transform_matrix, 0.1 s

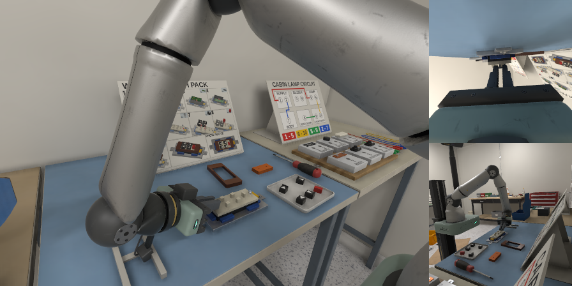R 424 65 42, 19 -92 -34, 98 20 0, 8. Camera 91 307 346, 76 -54 -36, -56 -82 6
matrix: -0.069 0.979 0.191 0.424 0.329 0.203 -0.922 0.065 -0.942 0.000 -0.336 0.042; gripper: 0.008

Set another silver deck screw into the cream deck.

matrix: -0.070 0.979 0.190 0.423 0.331 0.202 -0.922 0.065 -0.941 -0.002 -0.338 0.040; gripper: 0.006
